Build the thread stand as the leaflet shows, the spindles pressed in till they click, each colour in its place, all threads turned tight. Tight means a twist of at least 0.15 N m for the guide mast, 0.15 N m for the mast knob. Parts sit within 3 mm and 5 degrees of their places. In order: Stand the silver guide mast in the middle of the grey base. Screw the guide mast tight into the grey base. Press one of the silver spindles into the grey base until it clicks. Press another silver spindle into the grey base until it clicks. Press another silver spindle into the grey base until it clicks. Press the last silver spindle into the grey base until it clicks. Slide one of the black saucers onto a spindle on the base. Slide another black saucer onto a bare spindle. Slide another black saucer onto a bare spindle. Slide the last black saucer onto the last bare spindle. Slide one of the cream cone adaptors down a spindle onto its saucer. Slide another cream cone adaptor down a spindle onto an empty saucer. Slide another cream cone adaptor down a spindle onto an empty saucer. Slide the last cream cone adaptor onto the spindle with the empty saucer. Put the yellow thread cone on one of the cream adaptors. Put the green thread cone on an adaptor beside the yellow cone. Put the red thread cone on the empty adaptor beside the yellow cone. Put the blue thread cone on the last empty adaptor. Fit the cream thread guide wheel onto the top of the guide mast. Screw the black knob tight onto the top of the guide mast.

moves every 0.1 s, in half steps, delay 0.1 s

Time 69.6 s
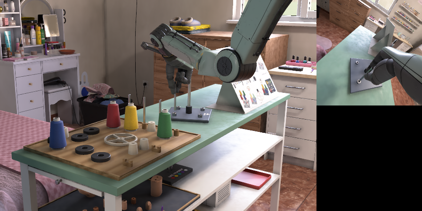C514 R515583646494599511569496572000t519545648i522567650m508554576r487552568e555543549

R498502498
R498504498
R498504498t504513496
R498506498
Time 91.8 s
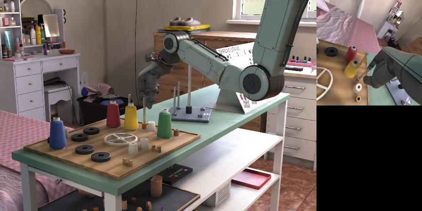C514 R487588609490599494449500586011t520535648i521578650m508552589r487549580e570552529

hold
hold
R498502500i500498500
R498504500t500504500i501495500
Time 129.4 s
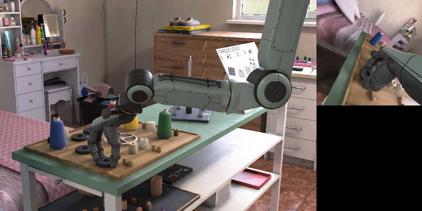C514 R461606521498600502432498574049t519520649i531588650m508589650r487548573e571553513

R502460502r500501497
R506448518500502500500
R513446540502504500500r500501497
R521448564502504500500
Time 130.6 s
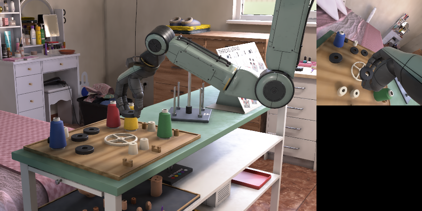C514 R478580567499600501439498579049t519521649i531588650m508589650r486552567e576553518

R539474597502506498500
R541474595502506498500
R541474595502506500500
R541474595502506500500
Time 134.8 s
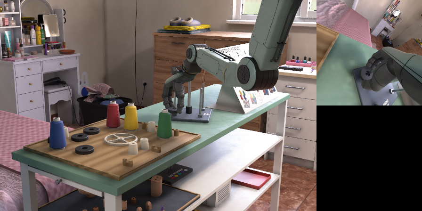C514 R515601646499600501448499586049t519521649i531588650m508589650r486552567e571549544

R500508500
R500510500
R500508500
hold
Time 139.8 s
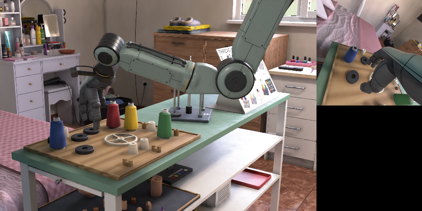C514 R446587549499600502458498591071t519511649i531601650m508601650r487548580e548547517

hold
hold
R488520496
R474540492
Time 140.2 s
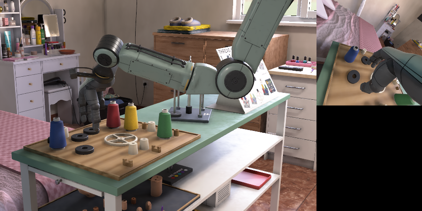C514 R446588549499600502458498591071t519511649i531601650m508601650r487548580e547547517

R472550490
R480554490
R490550494
R498544498
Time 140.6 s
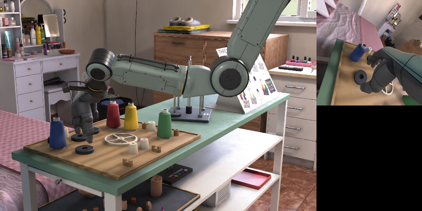C514 R441599547500600502458498591071t519511649i531601650m508601650r487548580e544545517

R500536500
R502526500
R500514500
hold
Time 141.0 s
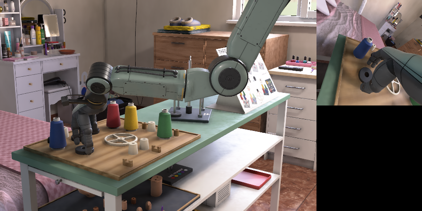C514 R441606547499600502458498591071t519511649i531601650m508601650r487548580e544545517

hold
hold
R500500498t500501500i500498500m500498500
R500502498t500505500i500495500m500495500
R500502498m500495500
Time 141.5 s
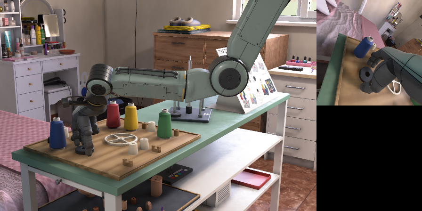C514 R441606547499600502458498591070t519511649i531600650m508600650r487548580e544545516

Ri500495500m500495500
Rt500504500i500495500m500495500
Rt500504500i500495500m500494500
Rt500504500i500495500m500494500
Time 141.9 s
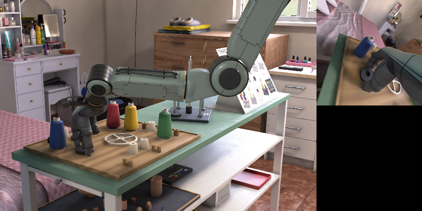C514 R441607547499600502458498591059t519515649i531593650m508593650r487548580e544545516

Rt500504500i500495500m500494500
Rt500504500i500495500m500494500
Rt501500500i500495500m500494500
Rt500502500i500499500m500499500
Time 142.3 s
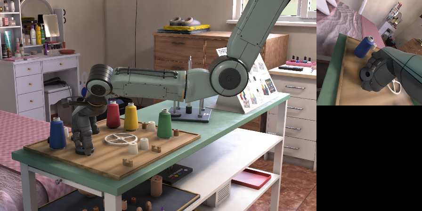C514 R441607547499600502458498591051t519517649i531588650m508586651r487548580e544545516

Rt500507499i500499499m500498498r500500499
Rt500512498i499498499m500497498r500500496
Rt501513498i499496499m500496498
Ri499494500m500494499r500500496
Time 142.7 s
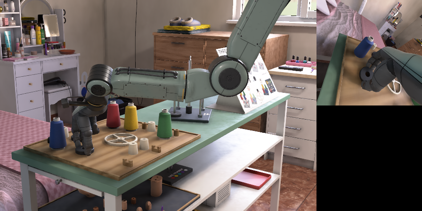C514 R441607547499600502458498591049t519519648i531588650m508587650r487548576e544545516

Rr500500497
R500496500t500510499i500494499r500500497
R500480500r500501497
R502462502
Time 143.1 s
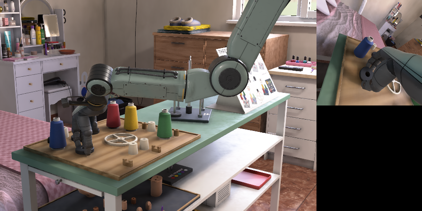C514 R441605547499600502458498591049t519519648i531587650m508587650r487549573e544546516

R506450516502504500500r500501497
R512444532502510500500
R519442552502514498500r500501497
R527444568502518498500
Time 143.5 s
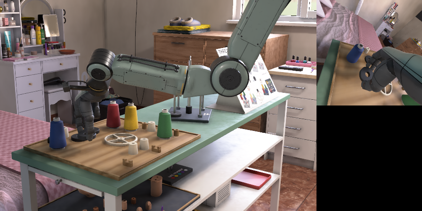C514 R443593554499600503464496593049t519519648i531587650m508587650r487550569e544546518

R533450578502522498500
R539454583502524496500r500502499
R541456587500524496500
R541460587500524498500
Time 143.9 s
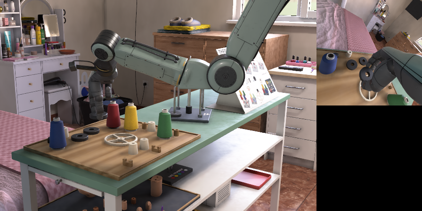C514 R452582572501600503480497598049t519519648i531587650m508587650r487552568e543545523

R543462587502524498500
R545464587502524496500
R545468587502524496500
R547472587502524498500
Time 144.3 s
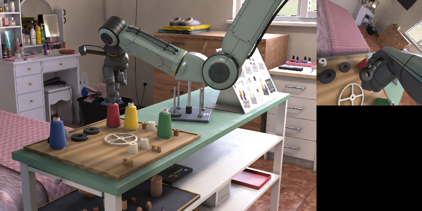C514 R462574592503600503499497600049t519519648i531587650m508587650r487552567e542543531

R547476589502524498500
R549478589500522498500
R549482589500522498500
R549482589502524500500
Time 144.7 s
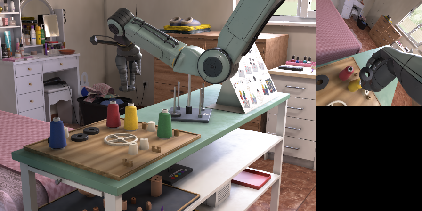C514 R473569612505600502516497599049t519519648i531587650m508587650r487552567e540540540

R551484589502524500500
R553486587500522500500
R553486587500522500500
R555486587502522500500
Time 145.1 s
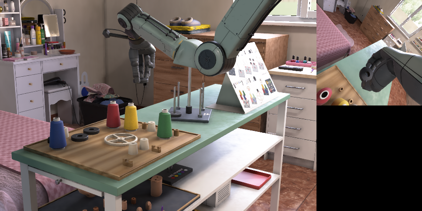C514 R485566632505600501534498594049t519519648i531587650m508587650r487552567e540536550

R555486587502522500500
R557488585502522500500
R559488585504522502500
R561490583504520502500
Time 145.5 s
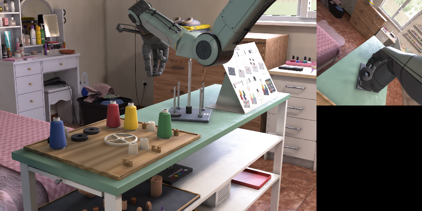C514 R499563654504600501551497586049t519519648i531587650m508587650r487552567e540531562

R561494579502520502500
R561500571502520502500
R561506561504520502500
R559512549502518502500
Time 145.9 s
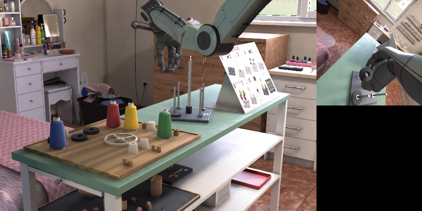C514 R511563668502600502563497578049t519519648i531587650m508587650r487552567e543526572

R548524531500514502500
R536532518502510502500
R520536506
R506532502
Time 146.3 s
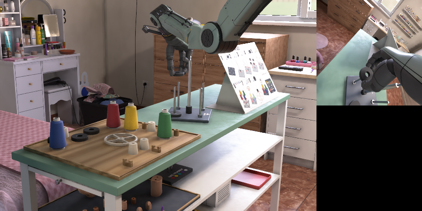C514 R520570672501600502569498573049t519519648i531587650m508587650r487552567e547526574

R500518500
hold
hold
R500500498
hold
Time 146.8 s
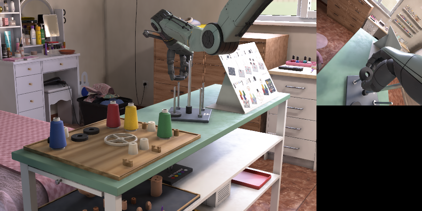C514 R520572673501600502569498573049t519519648i531587650m508587650r487552567e547526574

R500500500
hold
R502504500498502500500
R504506500
R504504500498500500500
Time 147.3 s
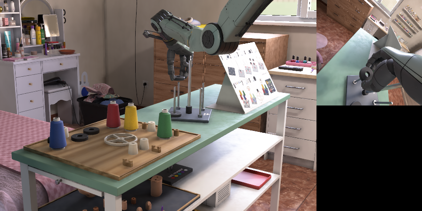C514 R520573672501600501569498572049t519519648i531587650m508587650r487552567e547526574

R502512500
R502524500
R500540498t501511499
R500554500
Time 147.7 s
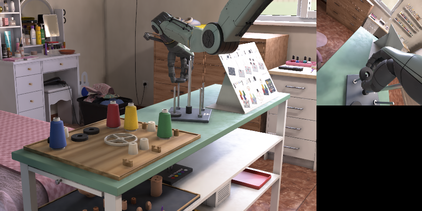C514 R521579672501600500569499572049t519519648i531587650m508587650r487552567e547526574

R500562500
R500566500
R500562498500500502500
R500552498
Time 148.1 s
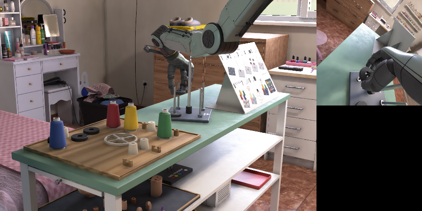C514 R521593672501600500569499572049t519519648i531587650m508586650r487552567e547526575

R500542500
R500532500
R500518500
R500508500
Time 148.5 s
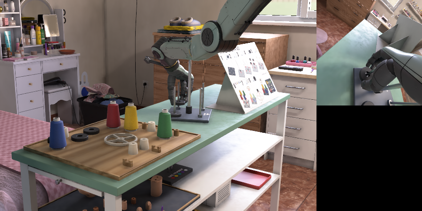C514 R521600672501600500569499572049t519519648i531587650m508586650r487552567e546524576

hold
hold
hold
R498502500
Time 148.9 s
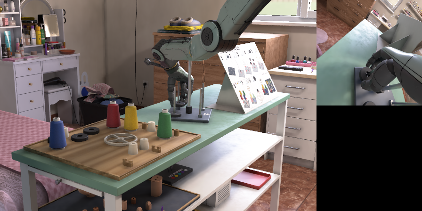C514 R521601672501600500569499572049t519519648i531587650m508586650r487552567e546524576

R498504500
R500504500
R500506498
R500508498
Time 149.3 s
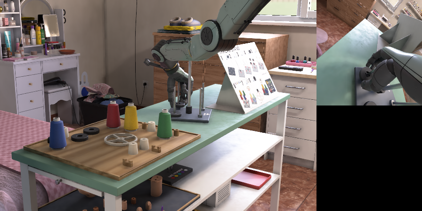C514 R520602672501600500569499572049t519519648i531587650m508586650r487552567e546524576

R500508500
hold
hold
R500500500
hold
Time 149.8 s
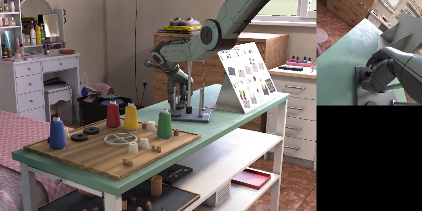C514 R520603672501600500569499572049t519519648i531587650m508586650r487552567e546523577

Rt501508500i499496500m500496499
R500506500t500503500i500499500m500498500
R500510500t500499500i500501500m500501500
R500508500
Rt500499500i500501500m500501500
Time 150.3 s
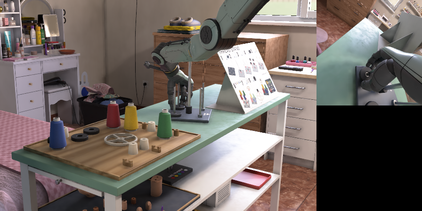C514 R520605672501600500569499572052t519517649i531588650m508587650r487552567e545523577

Ri500501500m500501500
Rt500497500i500503500m500503500
Rt500495500i500508500m500508500r500498503
Rt500492500i500511500m500512500r500497507
